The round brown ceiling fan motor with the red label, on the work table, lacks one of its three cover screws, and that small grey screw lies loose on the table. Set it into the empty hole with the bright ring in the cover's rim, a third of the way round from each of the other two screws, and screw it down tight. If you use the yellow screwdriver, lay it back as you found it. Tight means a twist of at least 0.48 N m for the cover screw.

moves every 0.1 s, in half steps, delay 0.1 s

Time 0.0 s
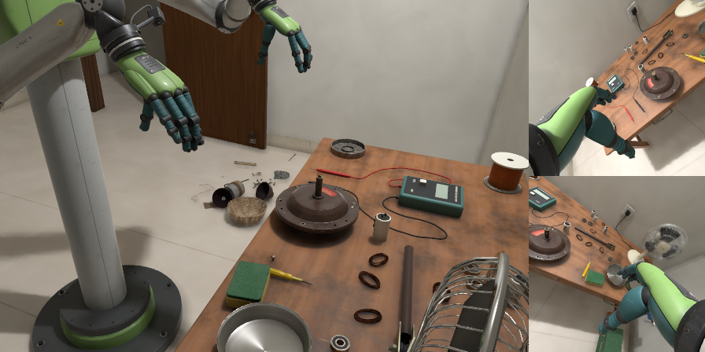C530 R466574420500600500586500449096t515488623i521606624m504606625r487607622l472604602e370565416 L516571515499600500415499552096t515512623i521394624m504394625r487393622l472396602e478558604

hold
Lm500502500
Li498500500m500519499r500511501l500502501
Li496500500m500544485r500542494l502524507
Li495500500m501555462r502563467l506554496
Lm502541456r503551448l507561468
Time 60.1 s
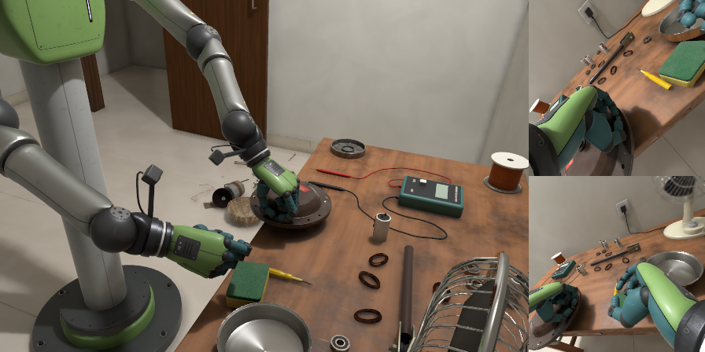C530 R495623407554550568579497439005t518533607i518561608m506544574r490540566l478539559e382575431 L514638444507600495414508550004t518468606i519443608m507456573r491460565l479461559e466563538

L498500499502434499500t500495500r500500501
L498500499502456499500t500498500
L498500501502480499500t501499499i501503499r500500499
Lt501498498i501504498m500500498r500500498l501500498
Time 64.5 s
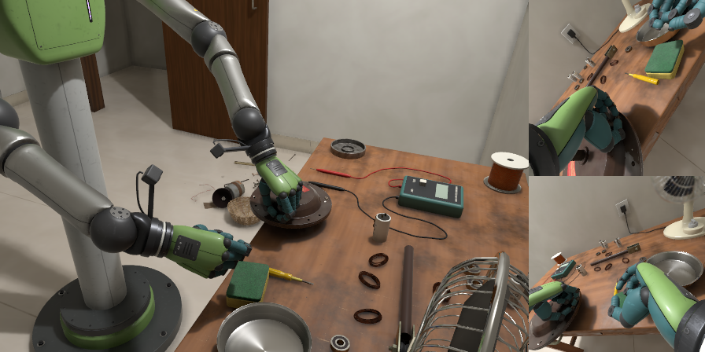C530 R495623407554550568579497439005t518533607i518561608m506544574r490540566l478539559e382575431 L514638444506600494431509572001t518466606i519444608m506457572r490459564l479461558e470562541

L498502501500428500500t500504501i499495500
L498500501500428500500t500496501i499500500m500500502r500500502l500500502
L500498500500432500500i499500500
L499498498500440500500i500500501
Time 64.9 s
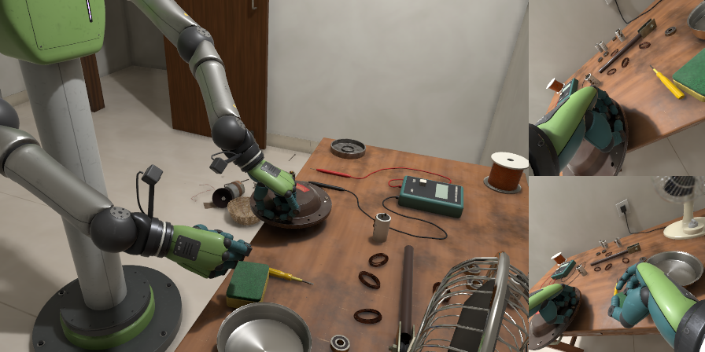C530 R495623407554550568579497439005t518533607i518561608m506544574r490540566l478539559e382575431 L514638444508600497404508527003t518467607i518441608m506457573r490459565l478461559e462563532

L498498499501464498500t500501499i500501500
L498500501501486498500t501499498i501503498m500500499l501500499
L501500502502496499500t501495496i502507496m500500497r500500497l501500498
L500500500500500500500t501491495i502509495l501500497
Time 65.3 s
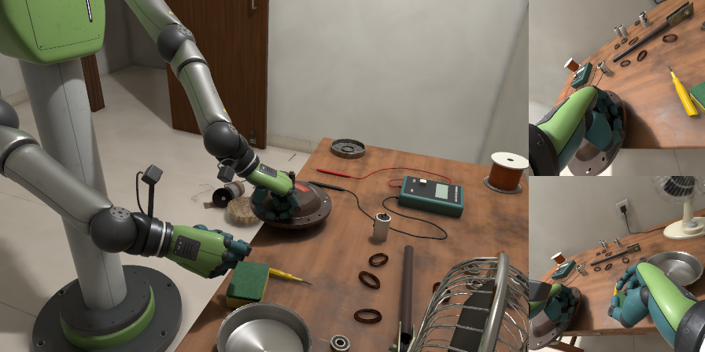C530 R495623407554550568579497439005t518533607i518561608m506544574r490540566l478539559e382575431 L514638444509600499401509505000t518465606i519443607m506457573r490459565l479461559e452560519

L502500499500520500500t500495498i500504498m500500497
L502500499500542500500t500494498i500506498m500500497r499500497l500500498e559518568
L502500499500552500500m500500497l500500498
L502500499500562500500t500496498i501504498m500500497r500500497l500500498
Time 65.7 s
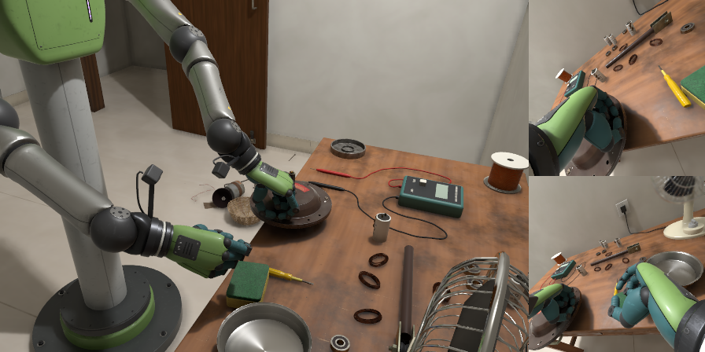C530 R495623407554550568579497439005t518533607i518561608m506544574r490540566l478539559e382575431 L514638444509600498404509525000t518464605i519445607m506457569r490459562l479460556e458562526

L502500499501572502500t500497498i501503498r500499498l500499498
L502500499501574502500t500498499m500499499
L500500500500570500500i500502499r500499500e531486535
L500500500498550499500t500499500i500501500m500500501l500500501
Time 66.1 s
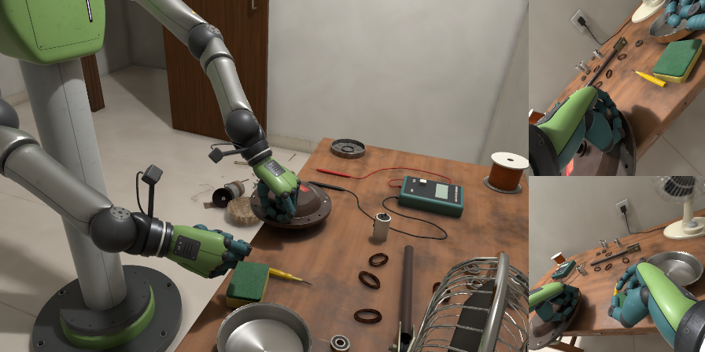C530 R495623407554550568579497439005t518533607i518561608m506544574r490540566l478539559e382575431 L514638444506600494433508574000t518464605i519444607m506456567r490459559l478459554e469562541

Lt500501500i499500500m500501500r500501500l500501501
L500500500501482502500i500499500r500501500
L500500500501450502500t500503500i500498500
L498500501500434500500t500503500i500497500
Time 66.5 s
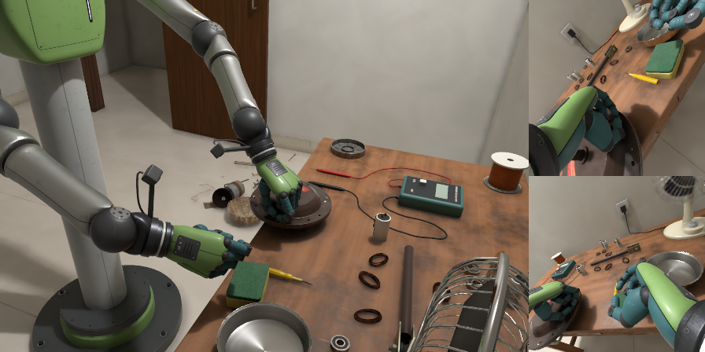C530 R495623407554550568579497439005t518533607i518561608m506544574r490540566l478539559e382575431 L514638444505600494431508572000t518464605i519444607m507457567r490460560l478460555e470562541

L498500501499428498500t500504500i499494500m500500502r500500502l501500502
L500500500499426498500t499496501i500504501m500500507r500500506l501501505
L498500501500432500500t499496501i500504501
L498500501502442499500
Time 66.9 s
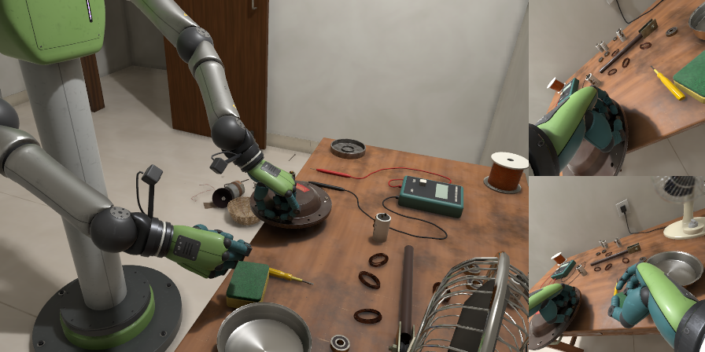C530 R495623407554550568579497439005t518533607i518561608m506544574r490540566l478539559e382575431 L514638444508600497404509527001t517466606i518442608m507457571r490460564l479461558e462563531

L498500501502464499500t500503500i500503500
Lt501498498i501504498l500499499
L501502502500496500500m500500498r500500498l500499498
L498500499500500500500i501504497r500500497
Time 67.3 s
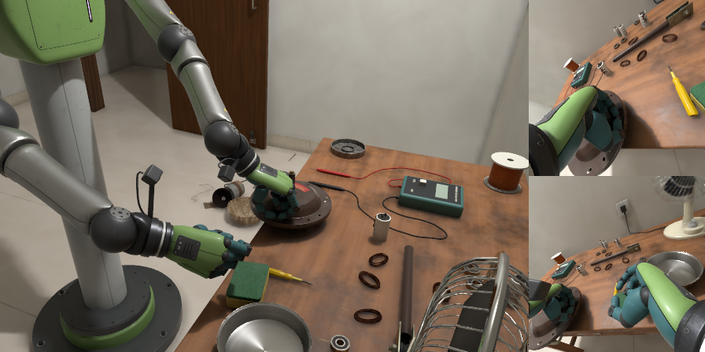C530 R495623407554550568579497439005t518533607i518561608m506544574r490540566l478539559e382575431 L514638444509600499401509505000t517465606i519445608m507457574r490460566l479461559e452560519

L499500498500520500500t500497499m500500497l500500498
L499500498500540500500e555518565
L500500500500552500500m500500498r500499499e558514571
L501500498500562500500l500500499e551508568
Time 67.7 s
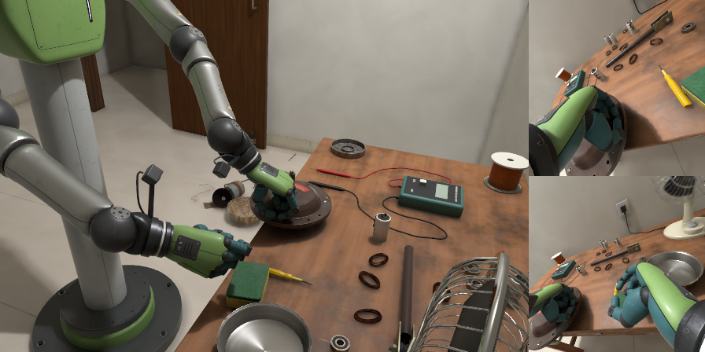C530 R495623407554550568579497439005t518533607i518561608m506544574r490540566l478539559e382575431 L514638444508600498403509524000t517464605i519445608m507457570r490460563l478461557e458562526

L501500498500572500500e546502566
L499500498500574500500e538496553
L499500498500570500500i501504498e529490535
L499500498498548501500t500499500i500502499
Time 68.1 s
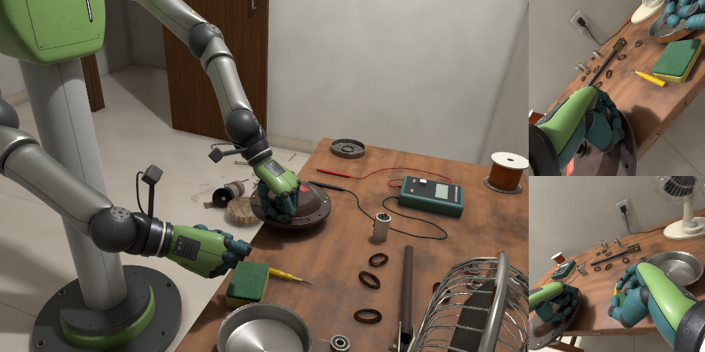C530 R495623407554550568579497439005t518533607i518561608m506544574r490540566l478539559e382575431 L514638444506600494429508570000t517464605i519444608m507457570r490459562l478461556e468563539

Lt500501500i500500499
L500500500500482500500t500502500i500499500
L501502502500450500500t500502500i500498500
L501500502500432500500t500503500i500497500
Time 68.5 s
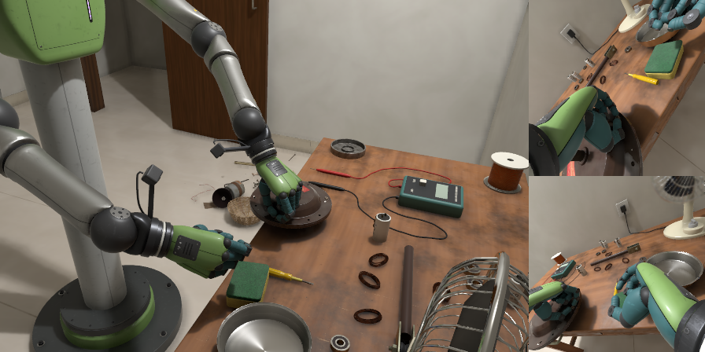C530 R495623407554550568579497439005t518533607i518561608m506544574r490540566l478539559e382575431 L514638444506600494431508572000t517465605i519444608m507457570r490459562l478461556e470562541

L501500502500426500500t500504501i499494500
L500500500499426498500t500502500i499494500m500500501r500500501l500500501
L498500501501432498500i499496500m500500503r500500502l500500502
L499500502502442499500t500501500m500500504
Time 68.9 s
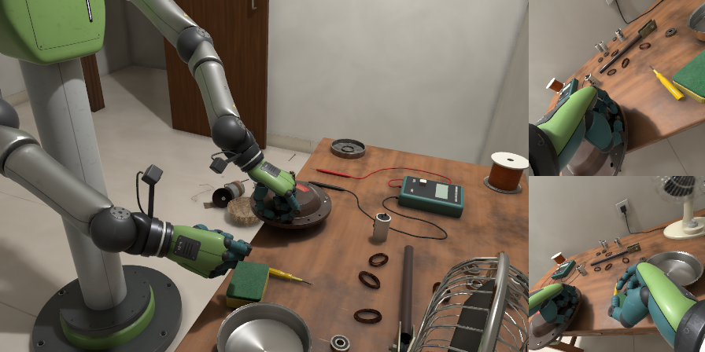C530 R495623407554550568579497439005t518533607i518561608m506544574r490540566l478539559e382575431 L514638444508600498403509522006t517468606i518437608m507457571r490459563l478461557e458563527

L499500502502464499500r500500502l500500502
hold
Ll501500501
Lr500501501
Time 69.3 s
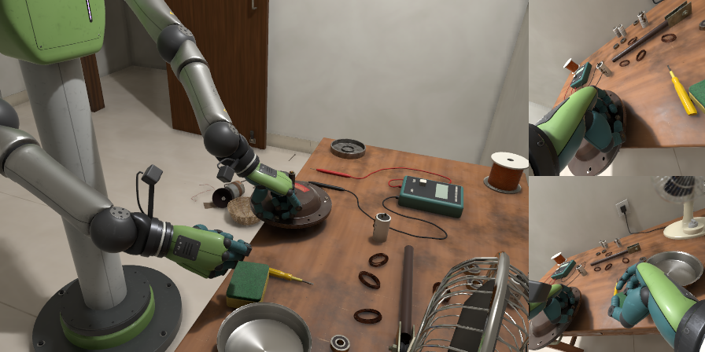C530 R495623407554550568579497439005t518533607i518561608m506544574r490540566l478539559e382575431 L514638444509600500401509506008t517469606i518437608m507457573r490459565l478461559e452560519

Lt500498501i500503500
L500498500500498500500t501496500i501505500
L502498499t500496500
L501498498500498500500t500497500i500505500
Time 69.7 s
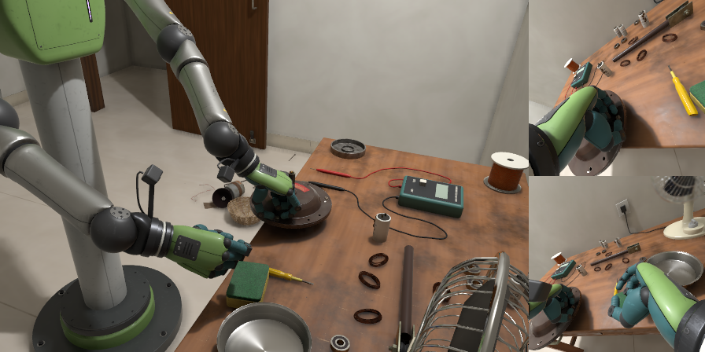C530 R495623407554550568579497439005t518533607i518561608m506544574r490540566l478539559e382575431 L514638444509600500401509505003t518467606i518440608m507457574r490460566l479461559e452560519

L500500500500500500500t500498500i500505500
L502500499500520500500t500498500i500505500
L502500501500540500500t500498500i501505500e561520572
L502500501500552500500t500500499i500502499
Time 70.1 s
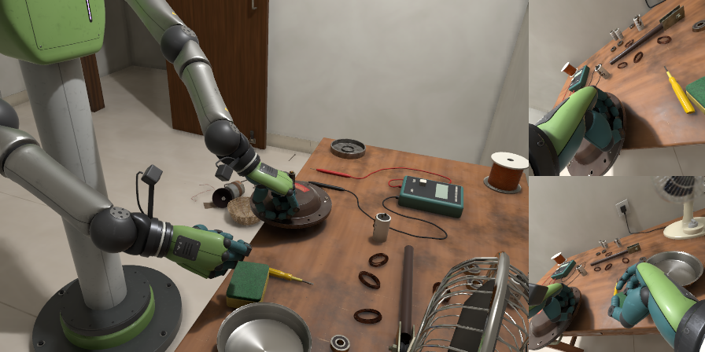C530 R495623407554550568579497439005t518533607i518561608m506544574r490540566l478539559e382575431 L514638444509600499402509515000t518465607i519445608m507457574r490460566l479461559e454561521

L502502501500562500500t500497498i501503497m500500499r500500499l500500499
L502502499500572500500m500500498r500500498l500500498
L502500499500574500500t500495498i501505498m500500497r500500497
L500500500498572501500t500496499i501504499e532486539
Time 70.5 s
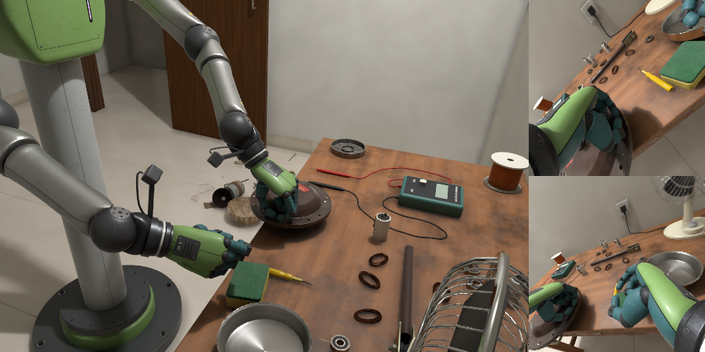C530 R495623407554550568579497439005t518533607i518561608m506544574r490540566l478539559e382575431 L514638443507600495420509560000t518465606i519445608m507457572r491460564l479461558e465564536

L502500501498548501500t500499499i500502499m500500501r500500501
L502500501t500501500i500500499l500500501
L501502502500482500500t500502499i500498499
L501500502500452500500t500503500i500497500
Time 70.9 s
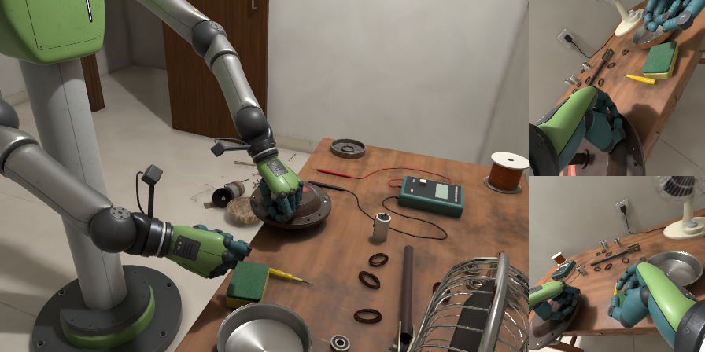C530 R495623407554550568579497439005t518533607i518561608m506544574r490540566l478539559e382575431 L514638444506600494435509575000t518465606i519445607m507457572r491460564l479461558e469562541

L498500501500436500500t500503500i500497500
L498500501500426500500t500504500i499493500m500500501r500500501l500500501
L500500500500426500500t499496500i500505500m499500502
L498500499500432500500i500505500l500500501
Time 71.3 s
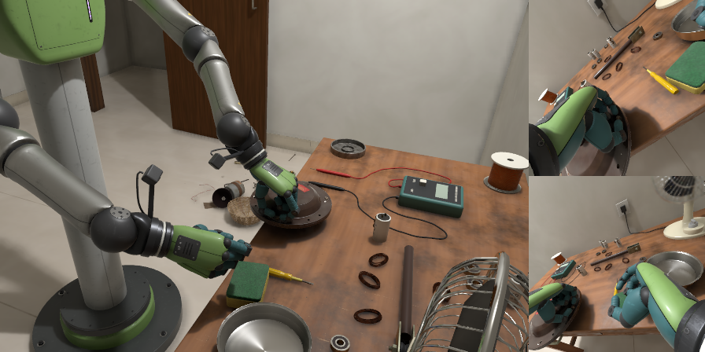C530 R495623407554550568579497439005t518533607i518561608m506544574r490540566l478539559e382575431 L514638444508600496409508539006t518469606i519440608m507457573r491460565l479461559e464564535

L498500499500442500500t499496500i500505500
L498500501502464499500t500502500i500502500
L499500502502484499500t501498499i501504498m500499499
Lm500500498r499500498l501500498
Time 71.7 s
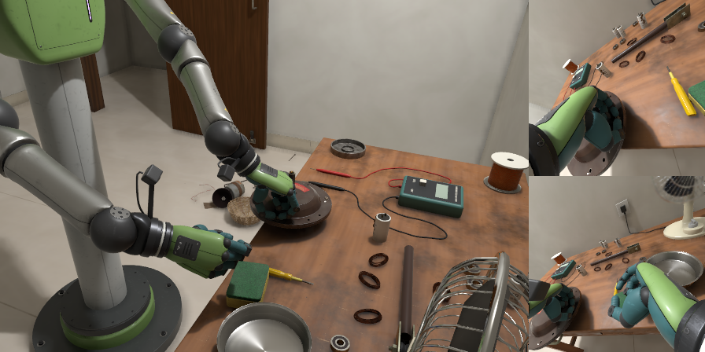C530 R495623407554550568579497439005t518533607i518561608m506544574r490540566l478539559e382575431 L514638444508600499401508506000t517466606i519445608m506457574r491460566l478461559e453560520

Lm500500497
L499500498502520499500t500497499i500504498m500500497r500500497l500500497
L499500498499540498500t500496498i500505497m500500497e555520565
L500500500500550500500t500495498i501507497m500500497r500499498l500499498
